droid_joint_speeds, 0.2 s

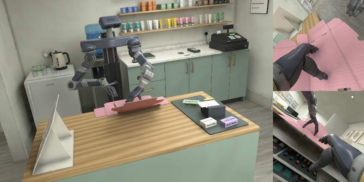R joints 93 35 -146 122 -56 -50 78, 424 -82 858, 66 11 -75, 73 13 67, 96, tips 15 -12 123, 21 104 125, 4 106 125, -12 107 121, -28 103 103. L joints 2 74 -43 25 77 -77 -70, 656 26 875, 2 -3 -100, -16 99 -3, 96, tips 16 11 123, 21 -104 125, 3 -102 125, -13 -105 122, -28 -103 103. Torso joints 528. Base. Camera 2133 -307 1555, -91 22 -35, 27 96 -8

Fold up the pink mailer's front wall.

[-1.04, -0.10, 0.00, -0.91, -1.05, -0.55, 1.33, 0.00, 0.000, 0.000, 0.000, 0.000, 0.000, 0.000, 0.000, 0.000, 0.000, 0.000, 0.000, 0.000, 0.000, 0.000, 0.000, 0.01, -0.01, 0.00, 0.03, 0.00, 0.00, 0.01, 0.11, 0.000, 0.000, 0.000, 0.000, 0.000, 0.000, 0.003, -0.005, 0.001, 0.000, 0.000, 0.000, 0.000, 0.000, 0.000, 0.002, 0.000, 0.000, 0.00]
